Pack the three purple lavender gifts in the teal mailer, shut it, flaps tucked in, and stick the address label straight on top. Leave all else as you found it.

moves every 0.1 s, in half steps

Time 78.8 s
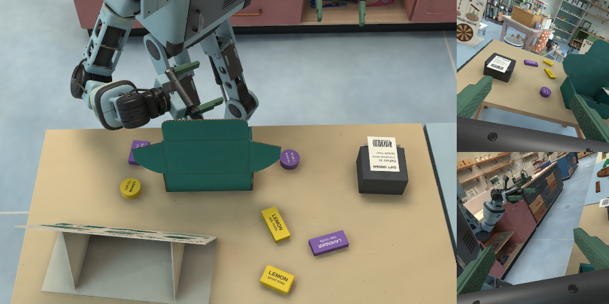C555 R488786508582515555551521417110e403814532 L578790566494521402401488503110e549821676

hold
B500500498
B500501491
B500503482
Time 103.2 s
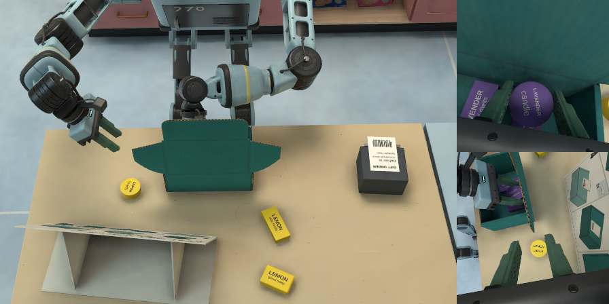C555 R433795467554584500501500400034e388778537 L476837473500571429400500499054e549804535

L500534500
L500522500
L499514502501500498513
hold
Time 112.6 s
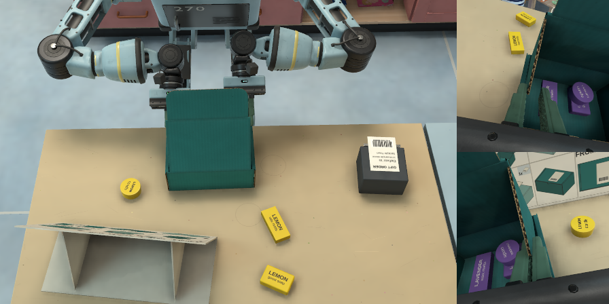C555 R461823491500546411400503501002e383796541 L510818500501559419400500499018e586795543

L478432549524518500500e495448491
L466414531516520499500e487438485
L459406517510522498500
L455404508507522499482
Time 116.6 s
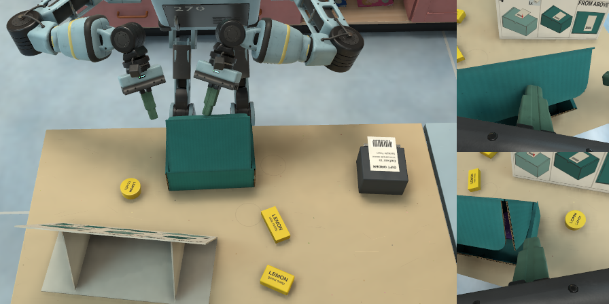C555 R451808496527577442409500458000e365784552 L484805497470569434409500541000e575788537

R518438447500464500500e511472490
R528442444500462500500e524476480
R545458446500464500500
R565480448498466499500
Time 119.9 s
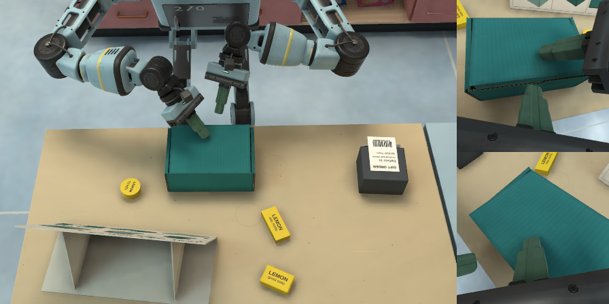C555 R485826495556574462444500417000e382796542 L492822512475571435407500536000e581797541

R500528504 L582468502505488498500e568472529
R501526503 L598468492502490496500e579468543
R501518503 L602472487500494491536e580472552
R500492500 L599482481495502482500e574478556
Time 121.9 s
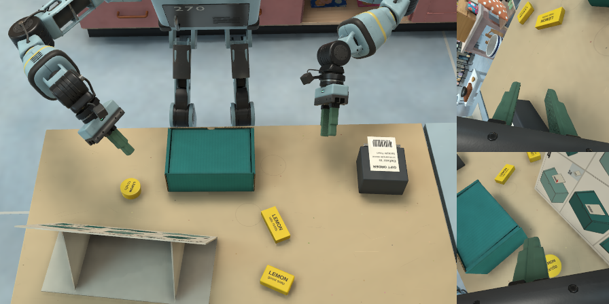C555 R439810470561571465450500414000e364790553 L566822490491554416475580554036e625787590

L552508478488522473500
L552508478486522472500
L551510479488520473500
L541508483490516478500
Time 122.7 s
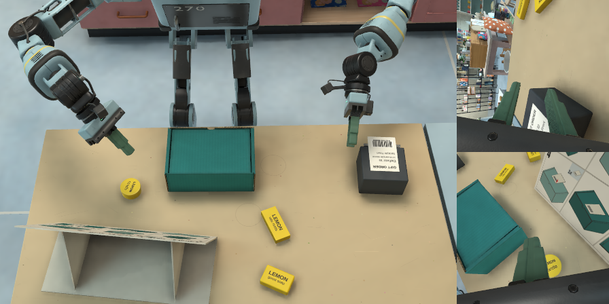C555 R439810470561571465450500414000e364790553 L580824484486547413507588546036e627786597

L500500500
B499500501
B490501509
B476501522
B465501533
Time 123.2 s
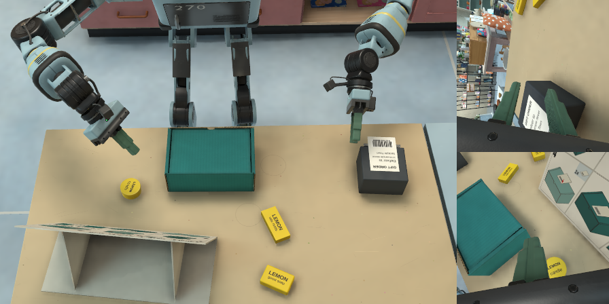C555 R444811472562571467452501412000e367790554 L585825491489547413506588547036e628786606

B463500534
B472500526
hold
hold
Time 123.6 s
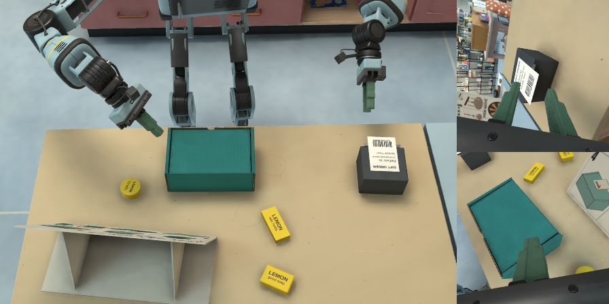C555 R456809484565571471459500409000e373790557 L595823513496546411502589546036e630786630

hold
R500500500500498500500
hold
hold
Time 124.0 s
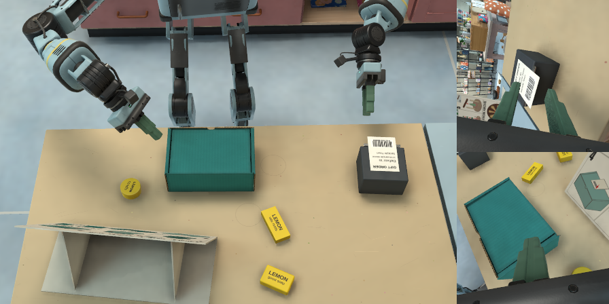C555 R456810482565571471460500408000e373790557 L595824511495547412502588547036e630786628

hold
hold
hold
L503502499
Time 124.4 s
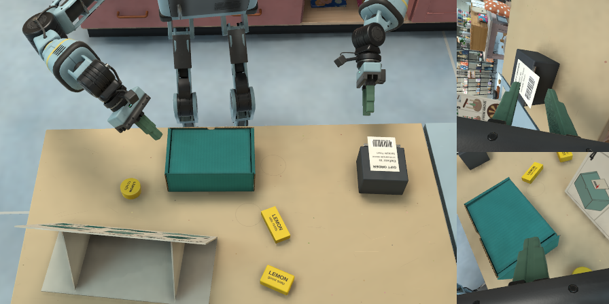C555 R456810482565571472460500408000e373790557 L595824511495547412502588547036e630786629

L515514487
L529528471
L536536459500502500500
L536534455
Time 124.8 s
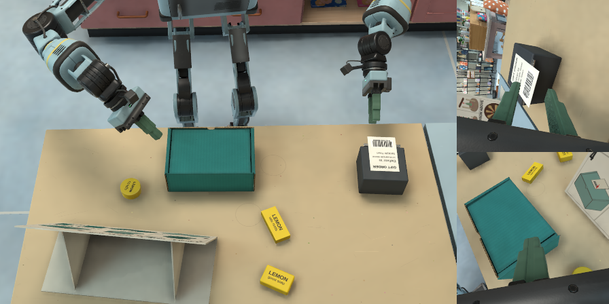C555 R456810482565571472460500408000e373790557 L600829505495547412502588547036e629788625

L523520454501502498500
L505506456
L496498461
L497498468500500500464
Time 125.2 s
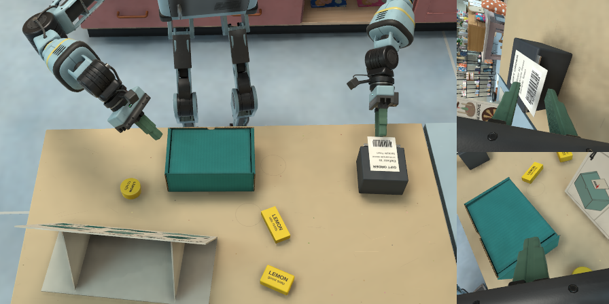C555 R456810482565571472460500409000e373790557 L603832496494547412503588547036e627790617

L500496480
L502496492
hold
hold
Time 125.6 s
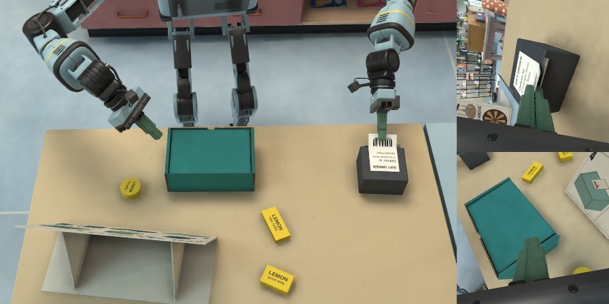C555 R456810482565571472460500408000e373790557 L603831493494547412503588547000e626790614

hold
L499490497
L499478493
L498464490
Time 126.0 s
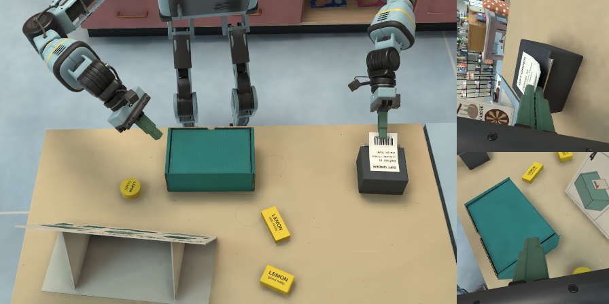C555 R456810482565571472460500408000e373790557 L603829493494547412503588547000e626789614

L499452488
L500440496e503474503
L495432506
L468432512500498500500
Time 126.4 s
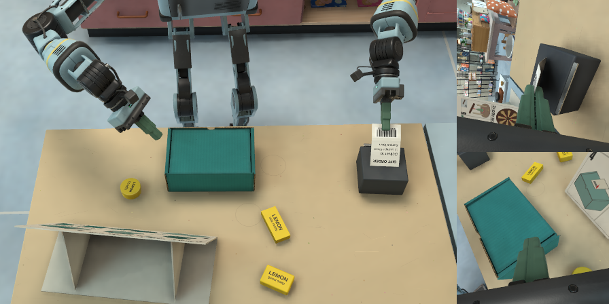C555 R456810482565571472460500408000e373790557 L602818491494547412504588547000e627785614

L438440511
L412460504502500501500
L397484499504500500500
L394496496e476498441
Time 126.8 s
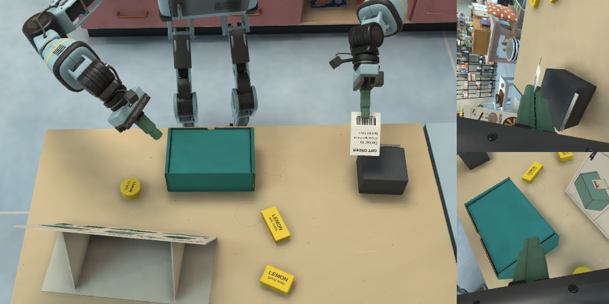C555 R456810482565571472460500408000e373790557 L584807493495549413503587549000e625784609

L393498493502498501500e475498440
L392498495502498501500e465500431
L392500497503498499500
L391500494503498499500
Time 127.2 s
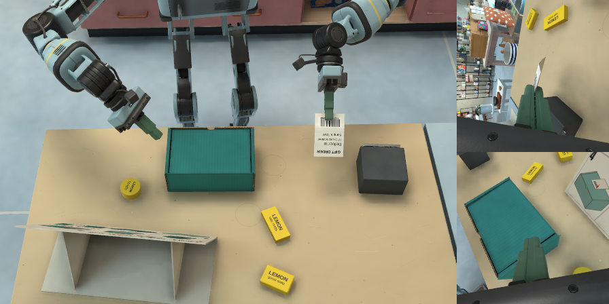C555 R456810482565571472460500408000e373790557 L561807492496550413502587550000e618784594

L391500494504500500500
L392500495e440496429
L392498495502498501500e435494431
L392498497502498501500e426496431
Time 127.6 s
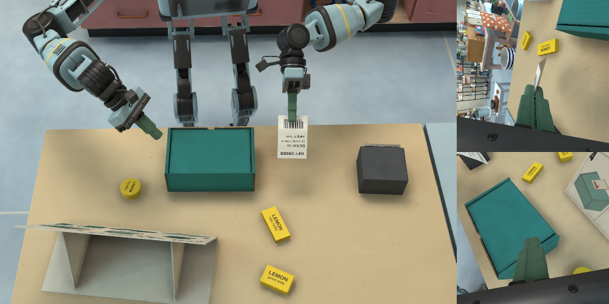C555 R456810482565571472460500408000e373789557 L540806491497552414502586551000e605783578

L392500495503498499500e420496435
L392498495503500499500
L392498495503500499500
L392498497504498502500
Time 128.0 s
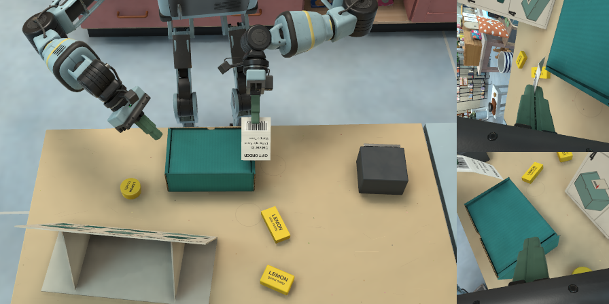C555 R456810482565571472460500408000e373790557 L513806490498554416502584554000e586783564

L392498497
L392498497503500499500
L396498497503500499500
L416498497
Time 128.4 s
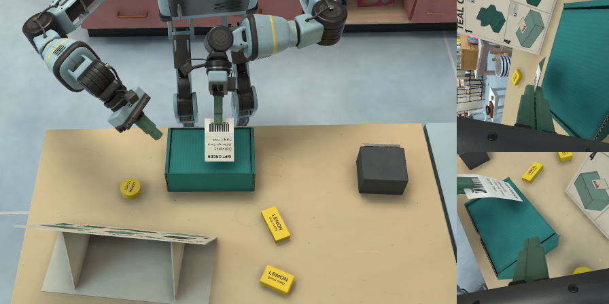C555 R456810482565571472460500408000e373790557 L489806489499555417501583555000e564782556

L442500498
L470500499500500500500
hold
hold
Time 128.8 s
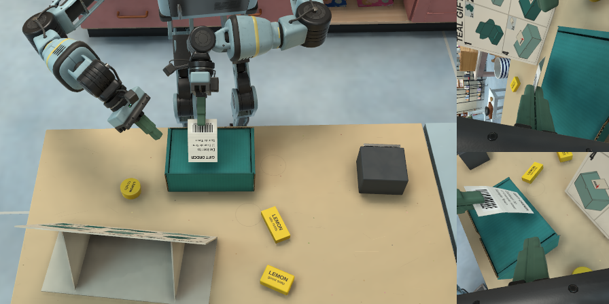C555 R456810482565571472460500408000e373790557 L481806488499556417501583556000e556782555

L500500500
R503502499 L499502502
R520508496500496500500 L497512512
R540518490500492500500 L497524521
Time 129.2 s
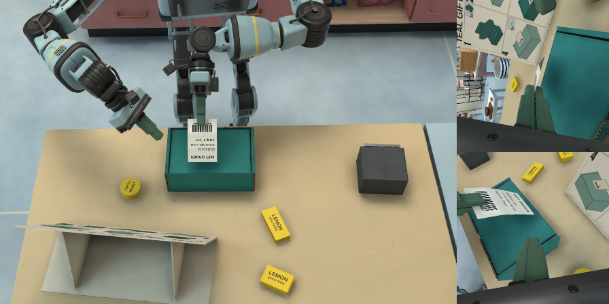C555 R457811482565571472461500408000e374790556 L481807490499556417501583556000e556782555

R562530484500488500500 L500536520
R576536482500486500500 L500540515
R582538480499484502500 L500542513
R580536479499484502500 L500540515
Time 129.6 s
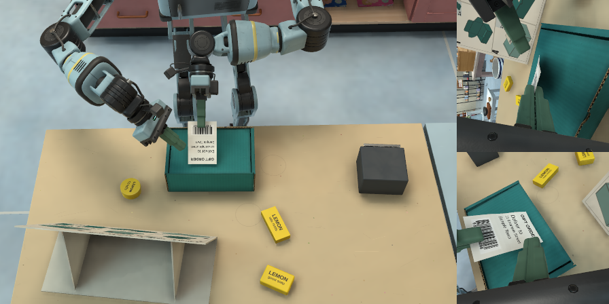C555 R473818478568571480471500404000e388793549 L481815493499555417501583555000e557787555

R569534483500486500500 L500534513
R551532488498490499500 L499530511
R527530493 L500526509
R513530495500498500500 L499522506
